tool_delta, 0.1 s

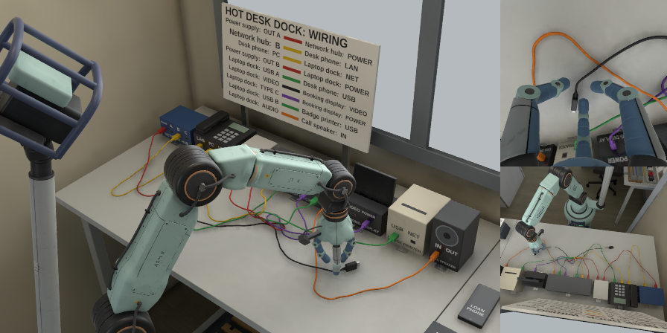R 136 1144 1178, 1 100 -1, 2 1 100, 34, tips 0 -32 147, 18 11 147, -18 10 147. Base. Camera 1179, -4 58 81, 100 7 0

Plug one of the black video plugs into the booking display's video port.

R501501509500500500499t500500500i500500500m500500500
